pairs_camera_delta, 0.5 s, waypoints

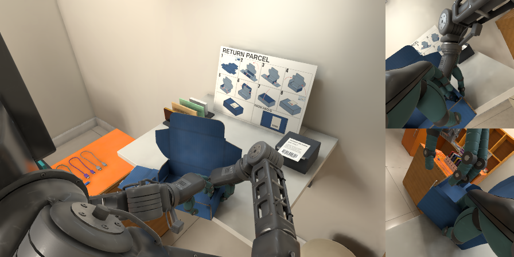R 86 218 859, 0 75 66, -97 -17 18, 2, tips 18 41 123, 23 60 125, 4 58 121, -12 56 121. L 25 205 762, 29 59 75, -59 73 -35, 47, tips 15 -16 124, 21 -78 125, 4 -78 125, -12 -79 121. Base. Camera 1525, -8 -81 -58

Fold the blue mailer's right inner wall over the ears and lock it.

R: position x=-4 y=+3 z=-2 rotation rx=+0.8 ry=+9.2 rz=+7.0 grip=-2 thumb thumb_x=-6 thumb_y=+31 thumb_z=-18 index index_x=-3 index_y=-20 index_z=-9 middle middle_x=+1 middle_y=-12 middle_z=-6 ring ring_x=+0 ring_y=-4 ring_z=-2 | L: position x=+0 y=+0 z=+0 rotation rx=+0.0 ry=+0.4 rz=+0.3 grip=+1 thumb thumb_x=+0 thumb_y=+0 thumb_z=+0 index index_x=+0 index_y=+0 index_z=+0 middle middle_x=+0 middle_y=+0 middle_z=+0 ring ring_x=+0 ring_y=+0 ring_z=+0
